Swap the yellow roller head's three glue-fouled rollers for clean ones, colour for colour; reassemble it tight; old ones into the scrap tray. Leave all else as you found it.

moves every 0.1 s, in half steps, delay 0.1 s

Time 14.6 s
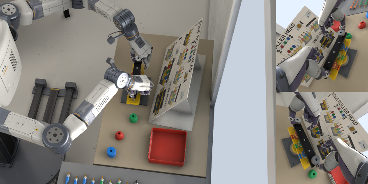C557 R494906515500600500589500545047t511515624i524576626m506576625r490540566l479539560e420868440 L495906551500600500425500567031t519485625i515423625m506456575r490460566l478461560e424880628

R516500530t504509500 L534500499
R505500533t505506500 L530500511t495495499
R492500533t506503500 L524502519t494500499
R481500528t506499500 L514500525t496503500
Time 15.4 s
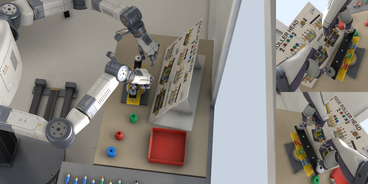C557 R493906522501600500589499545034t519527623i524576626m506576625r490540566l479539560e422867445 L501906556500600500425500566020t512475623i515423625m506456575r490460566l478461560e426879626

R485504473t498487501 L470500502t502510501
R494502469t495490500 L471500492t504508501e489496518
R506502471t493494500 L476500481t506506501
R515500475t493499500 L485500473t507502501
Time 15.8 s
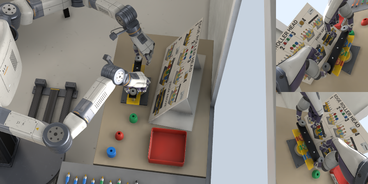C557 R490906518500600500589500545051t520511625i524576626m506576625r490540566l479539560e420868440 L496907557500600500425500566032t510486624i515423625m506456575r490460566l478461560e423879630

R523500486t495503500 L495500467t507499500
R526502495t497505499 L505500468t507495500
R527502508t499507499 L516500473t505491500
R524500517t501507499 L524500482t502488500
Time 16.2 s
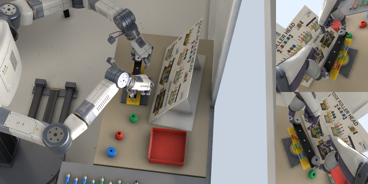C557 R495907515500600500589500545049t510512624i524576626m506576625r490540566l479539560e421868441 L496907551500600500425500566038t519493625i515423625m506456575r490460566l478461560e425879627

R514500525t503507500 L529500494t499486500
R504500530t505505500 L531500507t496487499
R493500531t506503501 L526500518t493491499
R481502530t508500501 L517500528t492498499
